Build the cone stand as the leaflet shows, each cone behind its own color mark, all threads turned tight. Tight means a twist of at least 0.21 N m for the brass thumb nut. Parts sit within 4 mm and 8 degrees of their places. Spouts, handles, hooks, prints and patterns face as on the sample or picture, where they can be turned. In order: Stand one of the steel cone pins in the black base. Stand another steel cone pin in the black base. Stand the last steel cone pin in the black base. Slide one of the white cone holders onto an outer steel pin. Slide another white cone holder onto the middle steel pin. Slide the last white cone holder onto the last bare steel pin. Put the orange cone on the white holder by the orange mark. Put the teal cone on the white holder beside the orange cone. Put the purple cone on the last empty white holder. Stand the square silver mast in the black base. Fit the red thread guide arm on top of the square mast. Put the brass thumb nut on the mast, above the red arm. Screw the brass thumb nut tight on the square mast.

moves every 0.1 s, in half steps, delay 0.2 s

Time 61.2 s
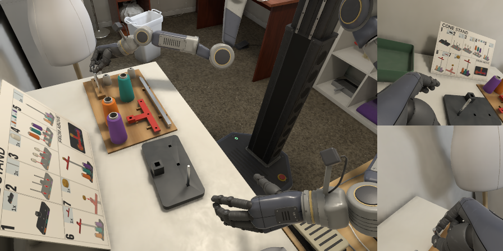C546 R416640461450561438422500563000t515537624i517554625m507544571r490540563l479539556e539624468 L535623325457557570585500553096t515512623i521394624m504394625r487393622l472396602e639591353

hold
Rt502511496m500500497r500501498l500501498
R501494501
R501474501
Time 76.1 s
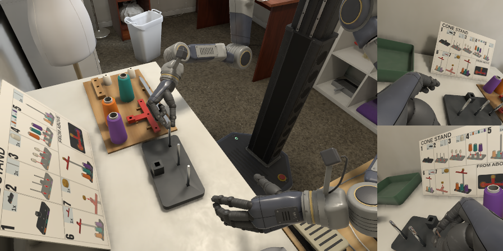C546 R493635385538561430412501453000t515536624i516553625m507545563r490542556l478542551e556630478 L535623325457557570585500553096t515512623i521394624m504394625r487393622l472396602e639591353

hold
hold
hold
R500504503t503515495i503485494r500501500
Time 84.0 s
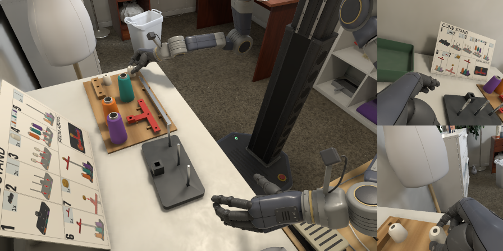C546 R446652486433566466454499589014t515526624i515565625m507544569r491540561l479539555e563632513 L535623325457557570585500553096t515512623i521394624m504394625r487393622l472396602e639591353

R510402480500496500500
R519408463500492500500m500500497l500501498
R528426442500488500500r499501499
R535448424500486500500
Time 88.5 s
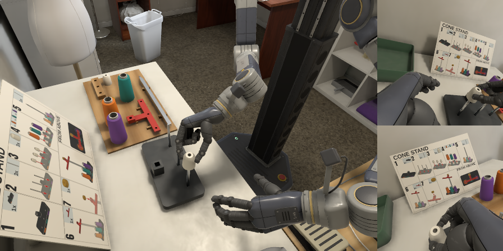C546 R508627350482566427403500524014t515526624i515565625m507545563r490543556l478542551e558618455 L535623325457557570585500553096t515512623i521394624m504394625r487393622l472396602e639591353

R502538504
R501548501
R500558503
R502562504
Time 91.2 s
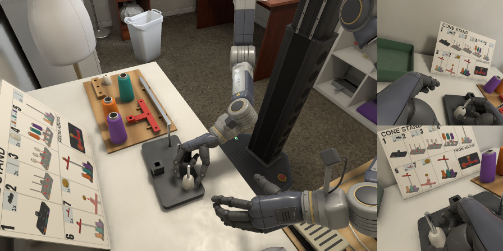C546 R508650351482566427403500524027t516518624i515576625m506543573r490541563l478539558e557621459 L535623325457557570585500553096t515512623i521394624m504394625r487393622l472396602e639591353

R490408547500502500500r500499501l500500501
R480418562500506500500r500499501
R468436576499508501500t499498500i500502500
R457456585499508501500
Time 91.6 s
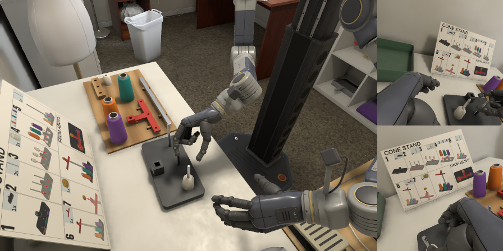C546 R508634357481566427403500525028t516517624i515576625m506543574r490541565l478539560e558623462 L535623325457557570585500553096t515512623i521394624m504394625r487393622l472396602e639591353

R448476590499510501500i500501500
R443490591497510500500
R443498591499512499500
R443500591500512500500
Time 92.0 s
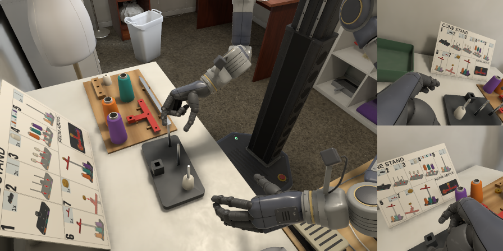C546 R497624377476565428405499532030t515516624i515578625m506543574r490540566l478539560e557628471 L535623325457557570585500553096t515512623i521394624m504394625r487393622l472396602e639591353

R443502591499510501500
R443500591499510501500
R442500593499512501500
R443500591499512501500
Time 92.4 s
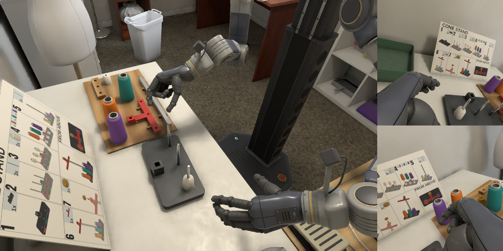C546 R486624394471565430408500538030t515516624i515578625m506543574r490540566l478539560e555631482 L535623325457557570585500553096t515512623i521394624m504394625r487393622l472396602e639591353

R443500591500510500500
R443500591500510500500
R443500591499512501500
R443500591499512501500
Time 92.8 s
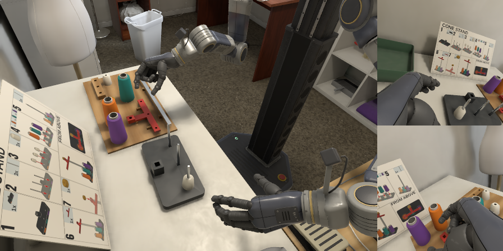C546 R471624417464564432411500546030t515516624i515578625m506543574r490540566l478539560e555633491 L535623325457557570585500553096t515512623i521394624m504394625r487393622l472396602e639591353

R442500593499512501500
R442500593499510501500
R443500591500510500500
R443500591500512500500
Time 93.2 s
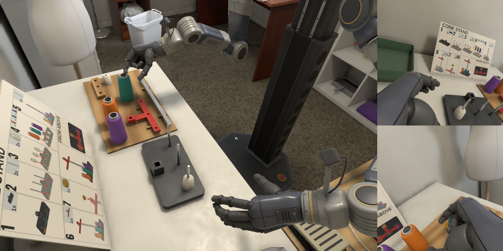C546 R458624437458563435416499554030t515516624i515578625m506543574r490540566l478539560e556634497 L535623325457557570585500553096t515512623i521394624m504394625r487393622l472396602e639591353

R443500591497512500500
R443502591499510501500
R443506591499510501500e484496467
R443512591499512501500e478496465
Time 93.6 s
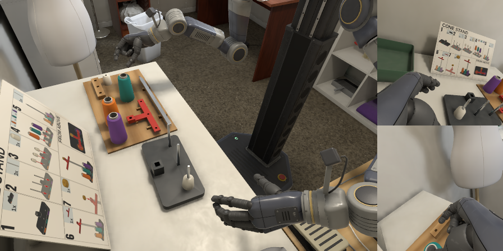C546 R445624456453563438420500560030t515516624i515578625m506543574r490540566l478539560e555634496 L535623325457557570585500553096t515512623i521394624m504394625r487393622l472396602e639591353

R448530583500510500500e479496479
R455552575500510500500e487498494
R468572552499508501500
R483588525
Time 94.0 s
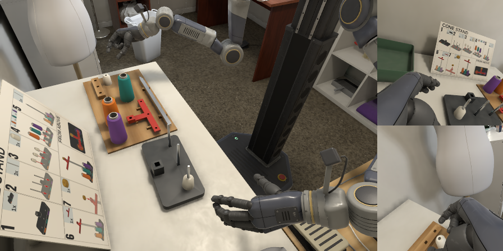C546 R434628473449562441424500565030t515516624i515578625m506543574r490540566l478539560e551633490 L535623325457557570585500553096t515512623i521394624m504394625r487393622l472396602e639591353

R489584504
R487564488
R488538484
R494514489
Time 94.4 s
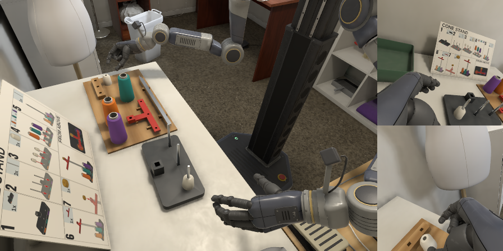C546 R429645480447562442426500568030t515516624i515578625m506543574r490540566l478539560e553633492 L535623325457557570585500553096t515512623i521394624m504394625r487393622l472396602e639591353

R499502499
hold
hold
R493510493
R483520483
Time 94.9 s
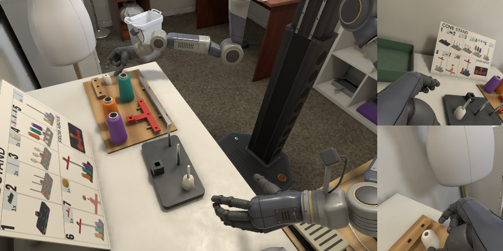C546 R427650477447562442426500568030t515516624i515578625m506543574r490540566l478539560e552633491 L535623325457557570585500553096t515512623i521394624m504394625r487393622l472396602e639591353

R479522479
R480520480
R488512489
hold
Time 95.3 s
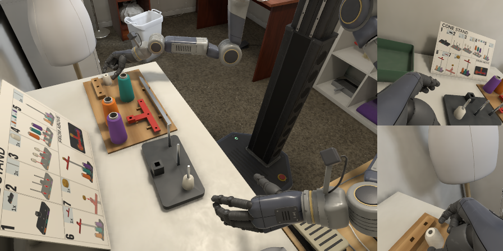C546 R424654474447562442426500568030t515516624i515578625m506543574r490540566l478539560e549633488 L535623325457557570585500553096t515512623i521394624m504394625r487393622l472396602e639591353

hold
Rt500505500i500496500
R501500501
Rt500505500i500496500
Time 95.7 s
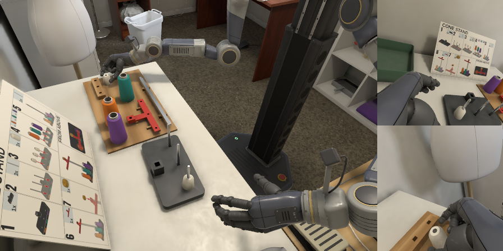C546 R422655472447562442426500568030t515516624i515578625m506543574r490540566l478539560e548632487 L535623325457557570585500553096t515512623i521394624m504394625r487393622l472396602e639591353

Rt500504500i500496500
Rt500504500i500496500
Rt500504500i500496500
Rt500504500i500496500
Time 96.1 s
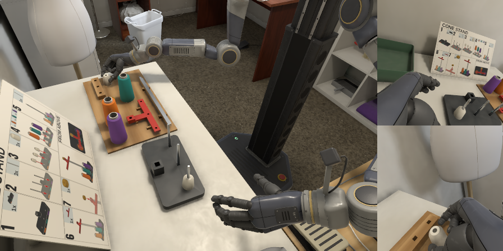C546 R422656472447562442426500568022t515521624i515573625m506543574r490540566l478539560e548632487 L535623325457557570585500553096t515512623i521394624m504394625r487393622l472396602e639591353

Rt500504500i500496500
Rt500504500i500496500
Rt500502499i500498499
Rt501508498i501493498m500500498r500500498l501501498
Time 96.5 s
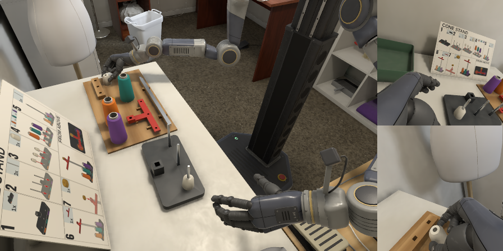C546 R423656472447562442426500568016t515525625i515569625m506543574r490540566l478539560e548632487 L535623325457557570585500553096t515512623i521394624m504394625r487393622l472396602e639591353

Rt501513497i501488497m500500497r500500497
R500496503t501514497i501487497m500500497r500500497l501500497
R500474503m500500497r500500497l501500497
R501448501i502486497m500500497r500500497
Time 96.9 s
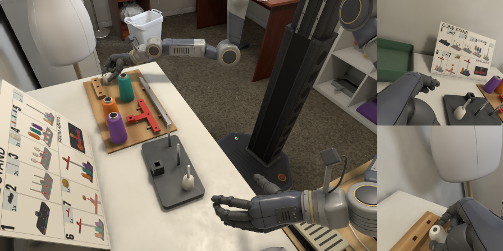C546 R422656472447562442426500568014t515527624i516568625m506544572r490540564l479540558e548632487 L535623325457557570585500553096t515512623i521394624m504394625r487393622l472396602e639591353

R501422501t501514496m500500497r500500497l500500498
R501402501m500500497r500500497l500500498
R504394498
R508396491500498497500m500500497r500501497l500501498
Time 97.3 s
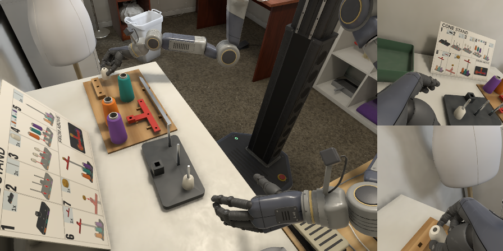C546 R423648472447562442426500568013t515527624i515567625m506544569r490540561l479540555e547632485 L535623325457557570585500553096t515512623i521394624m504394625r487393622l472396602e639591353

R518402476499496499500
R531414458500492500500
R549438439500490500500t500513496m500501498r499501499l500501499
R558462426500488500500
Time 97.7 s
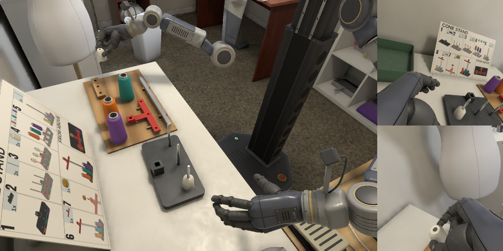C546 R425623469448562441426501567013t515527624i516567625m506544565r490541557l479540552e541629479 L535623325457557570585500553096t515512623i521394624m504394625r487393622l472396602e639591353

R563486420500486500500
R563498417500486500500r500502499l500501499
R561504418500486500500
R563506417500486500500
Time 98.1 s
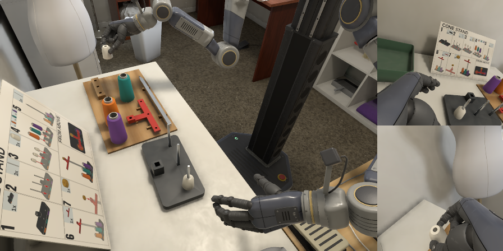C546 R435614456452562438421500561014t515527624i516567625m506545563r490542556l478541552e545630479 L535623325457557570585500553096t515512623i521394624m504394625r487393622l472396602e639591353

R564504418499486499500
R564504418499486499500
R563504417499486501500e518500500
R563506417500486500500
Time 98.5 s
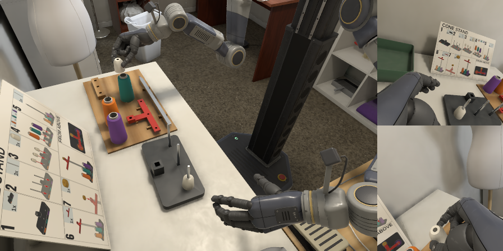C546 R451615435460562433414500552014t515527624i516567625m506545563r490543556l478542551e551631483 L535623325457557570585500553096t515512623i521394624m504394625r487393622l472396602e639591353

R563504417500486500500
R561504418500486500500
R563504420499486499500
R564504418499486499500
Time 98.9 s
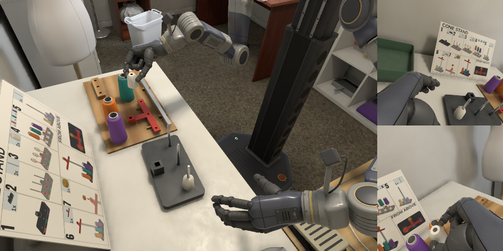C546 R463616418465562430410500544014t515527624i516567625m506545563r490543556l478542551e554632483 L535623325457557570585500553096t515512623i521394624m504394625r487393622l472396602e639591353

R563504417500486500500
R563502417500488500500
R563504417500488500500
R563506417500486500500
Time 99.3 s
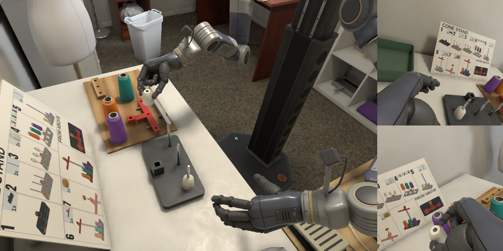C546 R479617397474562426406500533014t515527624i516567625m506545563r490543556l478542551e556630479 L535623325457557570585500553096t515512623i521394624m504394625r487393622l472396602e639591353

R563512420499486499500
R559520424497488500500
R546532442500490500500
R530538463500492500500
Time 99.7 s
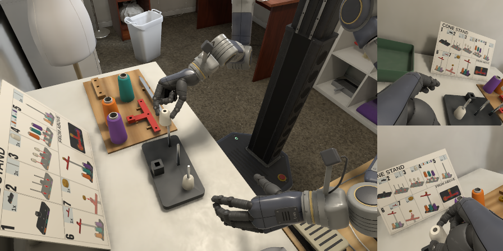C546 R491618380480562424403500525014t515527624i516567625m506545563r490543556l478542551e557628472 L535623325457557570585500553096t515512623i521394624m504394625r487393622l472396602e639591353

R515526484t502514497
R504510498
hold
hold
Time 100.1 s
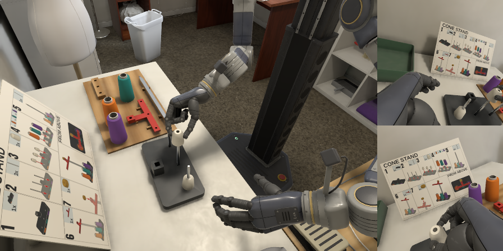C546 R501626368485562423402500519014t515527624i516567625m506545563r490543556l478542551e558627470 L535623325457557570585500553096t515512623i521394624m504394625r487393622l472396602e639591353

R500508506
R502518507499500501500
R502524504
R500526503
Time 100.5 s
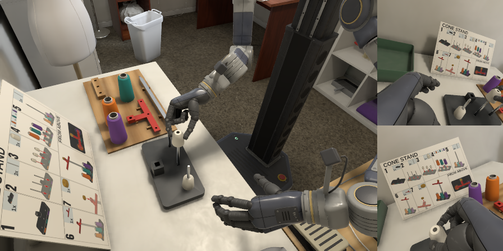C546 R501627368485562423402500519014t516527624i516567625m506545563r490543556l478542551e558628471 L535623325457557570585500553096t515512623i521394624m504394625r487393622l472396602e639591353

R500534503
R500544503
R501554501
R500560503
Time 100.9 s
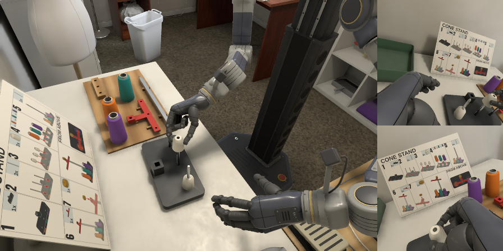C546 R501633368485562423402500519014t516527624i516567625m506545563r490543556l478542551e558629474 L535623325457557570585500553096t515512623i521394624m504394625r487393622l472396602e639591353

R500562503
R500556503
R502540504
R502526504
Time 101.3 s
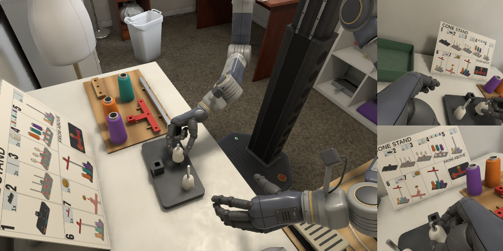C546 R501646368485562423402500519014t516527624i516567625m506545563r490543556l478542551e558630477 L535623325457557570585500553096t515512623i521394624m504394625r487393622l472396602e639591353

hold
R500502503
hold
hold
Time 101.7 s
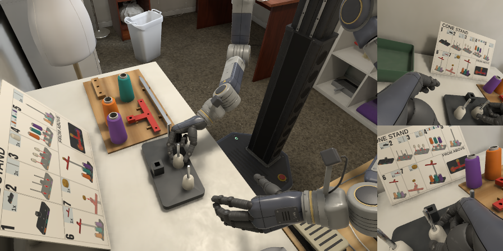C546 R501653368485561422402500519014t516527624i516567625m506545563r490543556l478542551e557630478 L535623325457557570585500553096t515512623i521394624m504394625r487393622l472396602e639591353

Rt500510497i501490497
Rt500504499i500497499
Rt500499500i500501500
Rt500498500i500502500
Rt500497500i500503500
Rt500496500i500504500
Rt500493500i500507500m500499505r500498504l500498503
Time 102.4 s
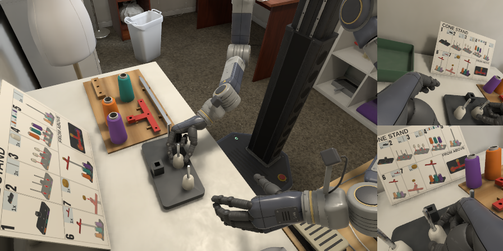C546 R501653368485562423402500519017t516525624i516569625m506545563r490543556l478542551e557630478 L535623325457557570585500553096t515512623i521394624m504394625r487393622l472396602e639591353

Rm500498507l501497505
Rt499496500m500499507r500498507l500499503
Rm500500506r500500504l501499505
R500494503r500500504
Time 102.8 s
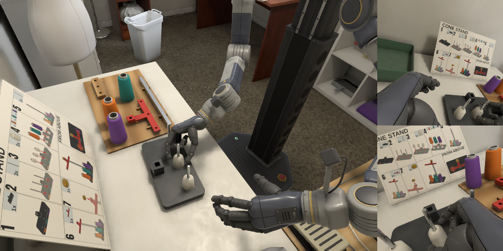C546 R501653368485562423402500519026t516518624i516576625m506543569r490541559l478540554e557630478 L535623325457557570585500553096t515512623i521394624m504394625r487393622l472396602e639591353

R502472510l501499504
R503444518m500500501r500500502
R502422528e510500504
R498410541501502501500r500499501e509500505
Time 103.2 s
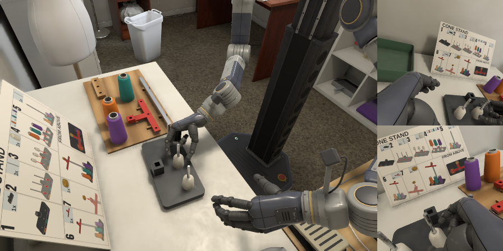C546 R501649369485562423402500519028t515517624i516576625m506543573r490541564l479539559e557630478 L535623325457557570585500553096t515512623i521394624m504394625r487393622l472396602e639591353

R489416557503504500500r500499501
R477430571501506499500t500499500i500501500
R465450582501506499500
R457470591503508500500
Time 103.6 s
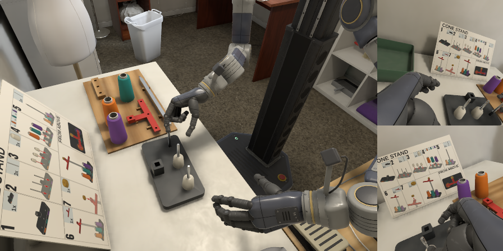C546 R500631379483563424402499521028t515517624i516577625m506543574r490540566l479539560e559631481 L535623325457557570585500553096t515512623i521394624m504394625r487393622l472396602e639591353

R455488594503508500500
R454498595503508497500
R452504594503510497500
R452506594503510500500
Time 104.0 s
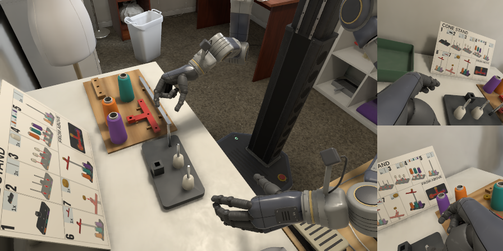C546 R490626399480564426403500526029t515516624i516577625m506543574r490540566l479539560e557633490 L535623325457557570585500553096t515512623i521394624m504394625r487393622l472396602e639591353

R452506594503510500500
R451504595504510498500
R452504594504508498500
R452504594503508500500
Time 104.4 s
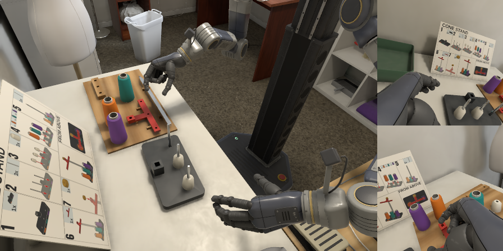C546 R481627417476566429405500532029t515516624i516577625m506543574r490540566l479539560e557634501 L535623325457557570585500553096t515512623i521394624m504394625r487393622l472396602e639591353

R452506594503510500500
R452506594504510498500
R452504594504510498500
R451504592503510500500
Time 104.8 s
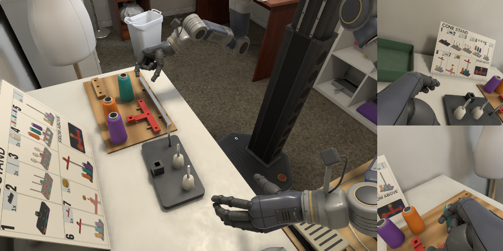C546 R469628439471568433408500539029t515516624i516577625m506543574r490540566l479539560e559633509 L535623325457557570585500553096t515512623i521394624m504394625r487393622l472396602e639591353

R452508594503510500500
R452512594504510498500
R452520591504508498500
R456534584501508499500
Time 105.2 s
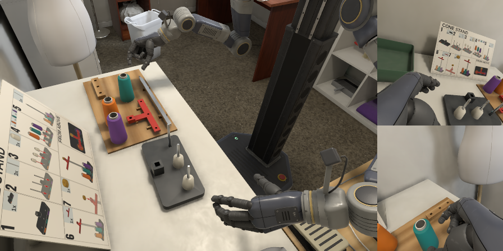C546 R458630460467570437411500546029t515516624i516577625m506543574r490540566l479539560e561633509 L535623325457557570585500553096t515512623i521394624m504394625r487393622l472396602e639591353

R468556560501506499500
R481574534503504500500e512498529
R486570507
R489552488
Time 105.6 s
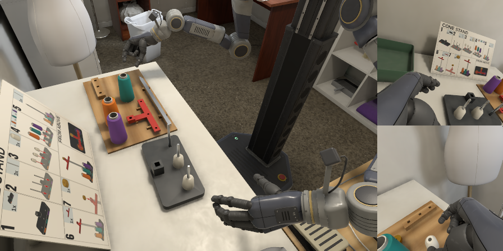C546 R449637474466572439413500549029t515516624i516577625m506543574r490540566l479539560e561633505 L535623325457557570585500553096t515512623i521394624m504394625r487393622l472396602e639591353

R492528488
hold
hold
hold
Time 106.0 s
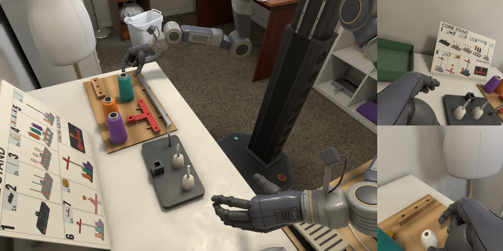C546 R447649473465572440414500550029t515516624i516577625m506543574r490540566l479539560e562633508 L535623325457557570585500553096t515512623i521394624m504394625r487393622l472396602e639591353

R497512492
R490524481
R486528477497500500500
R486524477
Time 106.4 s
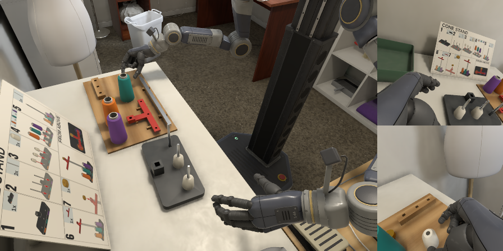C546 R446651472465572440414500550029t515516624i516577625m506543574r490540566l479539560e562633508 L535623325457557570585500553096t515512623i521394624m504394625r487393622l472396602e639591353

R492516488
hold
hold
Rt500505500i499497500
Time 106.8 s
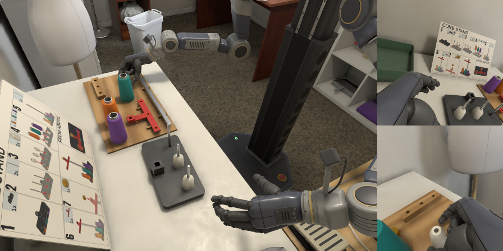C546 R444656468465572439414500550029t515516624i516577625m506543574r490540566l479539560e560633504 L535623325457557570585500553096t515512623i521394624m504394625r487393622l472396602e639591353

Ri499496500
Rt500505500i500496500
Rt500505500i500495500
Rt500504500i500495500
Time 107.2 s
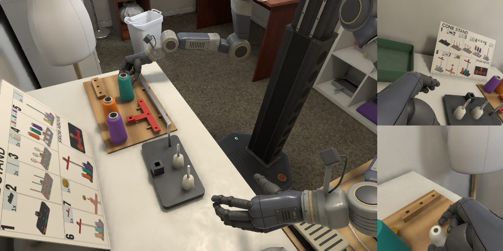C546 R444655468465571439414500550025t515520625i515575625m506543574r490540566l479539560e560633504 L535623325457557570585500553096t515512623i521394624m504394625r487393622l472396602e639591353

Rt500504500i500496500
Rt500504500i500495500
Rt500505500i500495500
Rt500502500i500498500
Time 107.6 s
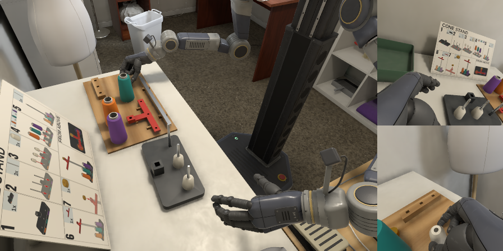C546 R444656468465571439414500550016t515525625i515570625m506543574r490540566l479539560e560633504 L535623325457557570585500553096t515512623i521394624m504394625r487393622l472396602e639591353

Rt500505499i501495499
Rt500511497i501490497m500500497r500500497l500500498
Rt501515496i502486496l501500497
R501496501m500500497r500500497
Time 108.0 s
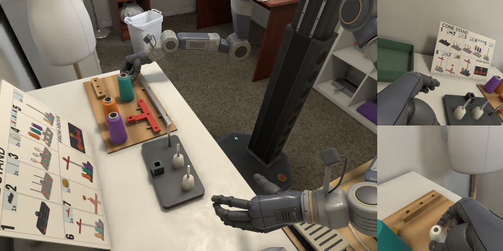C546 R444655468465572439414500550014t515527625i515568626m506543574r490540566l479539559e560633504 L535623325457557570585500553096t515512623i521394624m504394625r487393622l472396602e639591353

R501476501t501515496i502486496m500500497r500500497l501501497
R500450503m500500497r500500497
R500424503m500500497r500500497l500500498
R501406501m500500497r500500497l500500498
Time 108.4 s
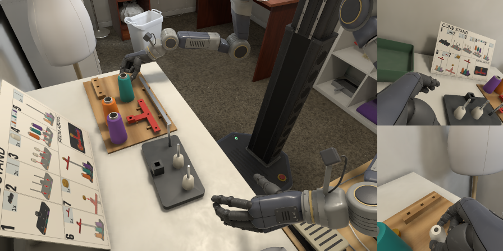C546 R444652468465572439414500550013t515528624i515567625m506543569r490540562l479539556e560633503 L535623325457557570585500553096t515512623i521394624m504394625r487393622l472396602e639591353

R501396499
R505396494500498500500m500500497r500501498l500501498
R516404476500494500500
R527416457500490500500e469486438
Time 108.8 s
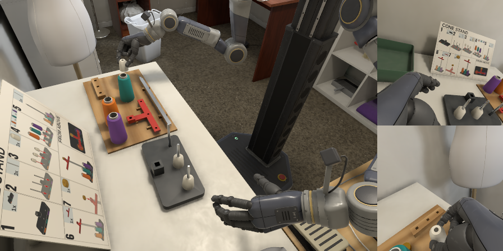C546 R444631467465571439414500550013t515528624i515567625m506543566r490540558l479540553e555633493 L535623325457557570585500553096t515512623i521394624m504394625r487393622l472396602e639591353

R539442438500484500500m500501499r499501499l500501499
R546470423500480500500
R550492416500480500500
R551506415500480500500m500501499r500501499l500501499
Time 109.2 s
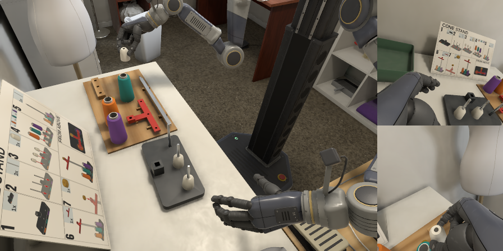C546 R451616456471572437409500542013t515528624i515567625m506544563r490541557l478541552e549631481 L535623325457557570585500553096t515512623i521394624m504394625r487393622l472396602e639591353

R551512415500478500500
R551514415500478500500
R551516415500478500500
R551516415499478499500
